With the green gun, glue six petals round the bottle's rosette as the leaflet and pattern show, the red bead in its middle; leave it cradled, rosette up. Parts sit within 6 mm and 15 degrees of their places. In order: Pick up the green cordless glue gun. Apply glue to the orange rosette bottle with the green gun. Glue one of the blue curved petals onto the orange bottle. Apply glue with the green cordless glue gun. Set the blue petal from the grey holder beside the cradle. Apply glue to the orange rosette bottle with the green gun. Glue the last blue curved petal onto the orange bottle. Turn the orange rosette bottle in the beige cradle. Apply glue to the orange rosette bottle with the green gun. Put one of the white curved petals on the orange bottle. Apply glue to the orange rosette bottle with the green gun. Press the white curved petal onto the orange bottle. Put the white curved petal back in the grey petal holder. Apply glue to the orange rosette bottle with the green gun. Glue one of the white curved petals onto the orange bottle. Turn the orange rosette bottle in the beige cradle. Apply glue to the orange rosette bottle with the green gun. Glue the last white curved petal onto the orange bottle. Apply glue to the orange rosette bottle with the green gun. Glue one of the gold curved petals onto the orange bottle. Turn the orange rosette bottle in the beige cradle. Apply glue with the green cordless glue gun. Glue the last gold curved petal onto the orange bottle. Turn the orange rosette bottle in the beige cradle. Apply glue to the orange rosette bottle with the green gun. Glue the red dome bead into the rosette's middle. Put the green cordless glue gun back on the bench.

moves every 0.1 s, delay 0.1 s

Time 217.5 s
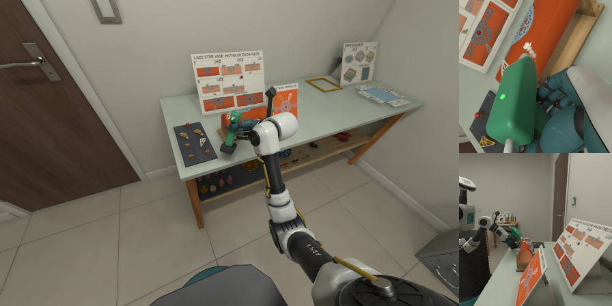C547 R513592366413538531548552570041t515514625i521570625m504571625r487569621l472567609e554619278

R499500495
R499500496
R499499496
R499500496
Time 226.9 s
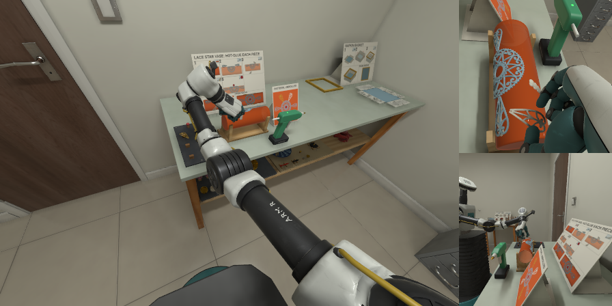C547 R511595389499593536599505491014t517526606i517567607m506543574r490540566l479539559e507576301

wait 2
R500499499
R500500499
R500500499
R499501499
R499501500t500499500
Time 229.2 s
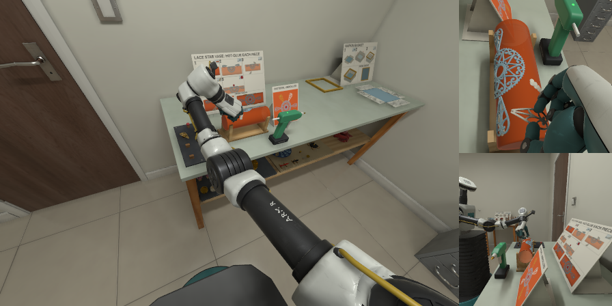C547 R511595390499593536599505491005t518530606i518558607m506543570r490540562l479539556e508576302

R500495499i500498500m500501498r500501498
R501491499501500501500t500502500
R505486498505501503500
R510483497510503506500i500499500m500500501
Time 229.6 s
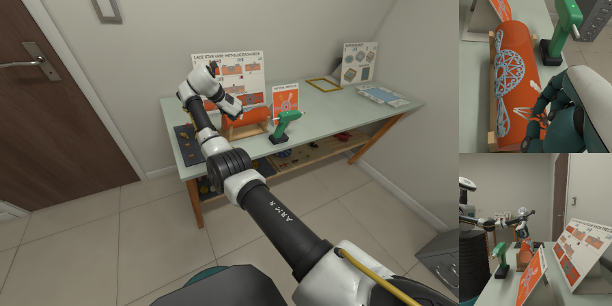C547 R512594390498593537599505491003t518532605i519556607m506544567r490541560l479540554e508575301

R516487495516506509500t499504501i500496501m500500508r500499506l500499505
R513493496514505507500
Rt500504501i501496501
Rt500503500i500497500
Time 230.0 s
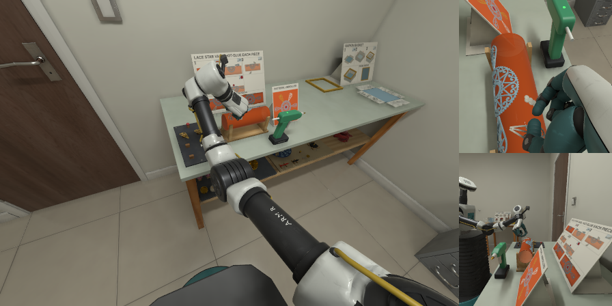C547 R516590389493585552598516487000t517536606i519554608m506543573r490540564l479539558e510584299

Rt500503500
R499498498500499500500t500493500i498512500
R498499497498497501500t499485500i497520499
R497502495496495501500t500486501i498517500
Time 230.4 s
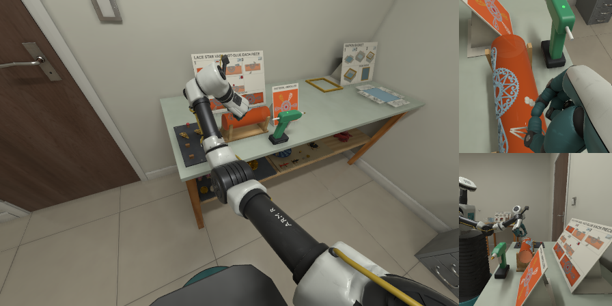C547 R517589389492584553598517487000t517537607i519554608m506544574r490540566l479539559e510584299

R494504492493491501500t500491501
R492506491492488502500t500497500
R493505492492489502500t500499499i500501500
R496502495495493501500
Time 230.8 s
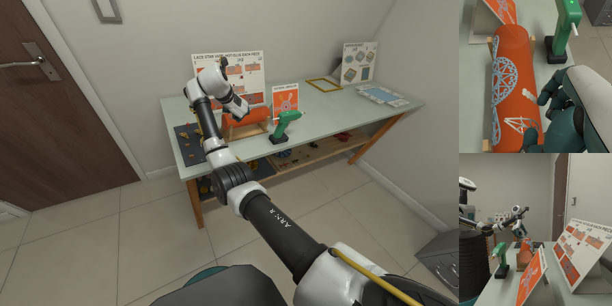C547 R514592387485588545598518497019t517523607i517570608m506544575r490540566l479539559e510586298

R498500497
hold
R499498498
hold
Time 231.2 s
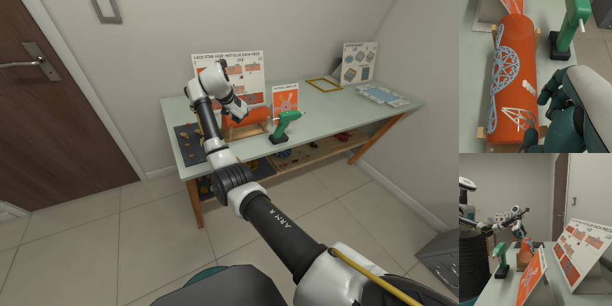C547 R513593386481590540598519502019t517523606i517571608m506544575r490540566l479539559e510586298

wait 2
R499501500
R498504501
R498506502501500500500
R499505502
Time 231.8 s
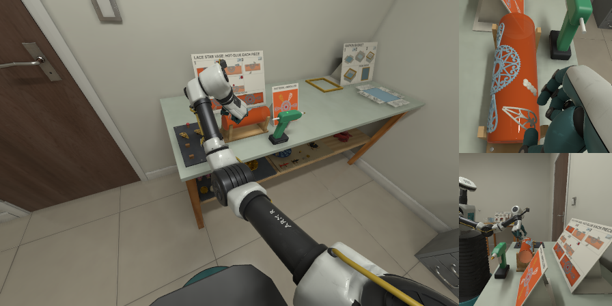C547 R513594386482590540598519502019t517523606i517571608m506544575r490540566l479539559e510586298

R499503501
hold
hold
hold
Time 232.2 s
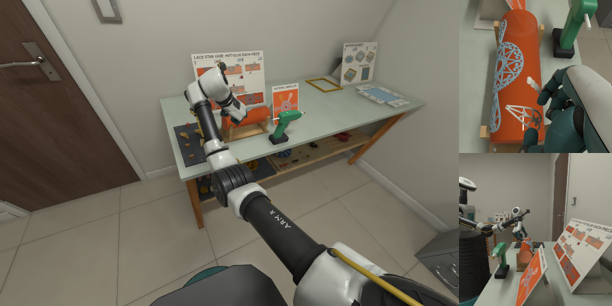C547 R513596387481590540598519502019t517523606i517571608m506544575r490540566l479539559e511587298

hold
R499500499
hold
R499501499
R499501500
R499501500
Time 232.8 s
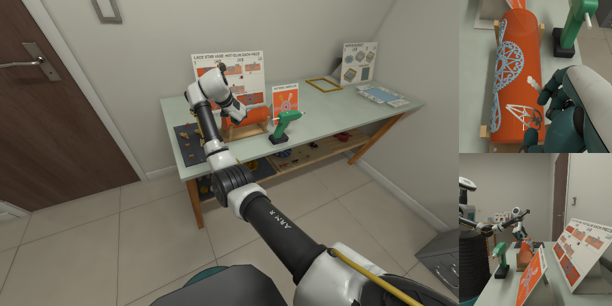C547 R512596387482589541598519502019t517523606i517571607m506544575r490540566l479539559e511587298

R499501500
hold
hold
hold
